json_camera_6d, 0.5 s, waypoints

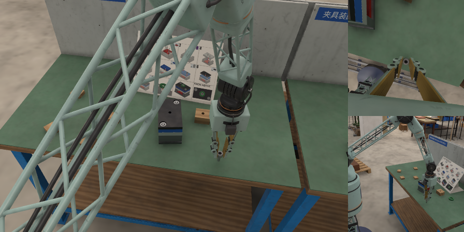R 182 139 1085, -2 70 71, 100 -1 4, 25. Base. Camera 943, 2 -70 -71
{"arm": {"position": [0.182, 0.139, 1.085], "rotation": [-0.037, -0.714, 0.699, 0.999, -0.014, 0.038], "gripper": 0.025}, "base": [0.000, 0.000, 0.000]}

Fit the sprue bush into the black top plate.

{"arm": {"position": [0.143, 0.063, 1.060], "rotation": [-0.037, -0.713, 0.700, 0.999, -0.013, 0.039], "gripper": 0.019}, "base": [0.000, 0.000, 0.000]}
